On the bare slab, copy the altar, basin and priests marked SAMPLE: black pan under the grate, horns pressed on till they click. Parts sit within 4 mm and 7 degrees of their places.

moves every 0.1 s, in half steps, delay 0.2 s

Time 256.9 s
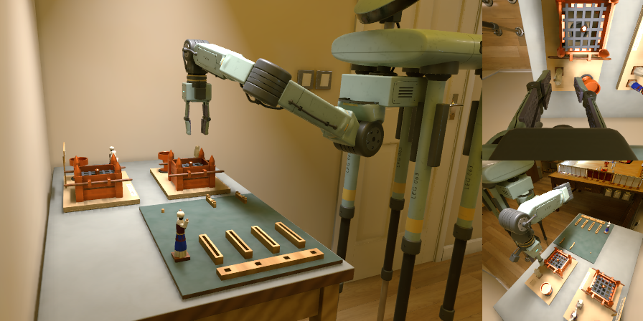C515 R465549549500600500408500460041e515509480

R506500374
R505502376
R505502376
R505502376
R505502376499498499500
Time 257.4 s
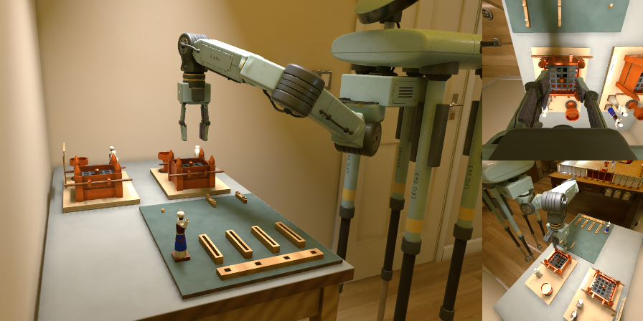C515 R466548514500600500408500460045e531511459

R506502374
R506502374
R506502377
R505502373e552490476
R505502376499498501500e545486483
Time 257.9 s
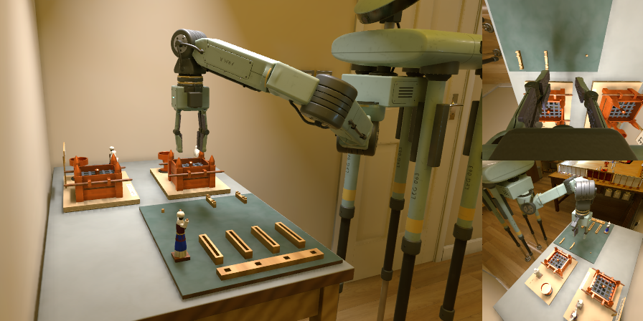C515 R468549480500600501409501459045e545515446

R506500374
R506504374
R505504376
R505506378
R504512381
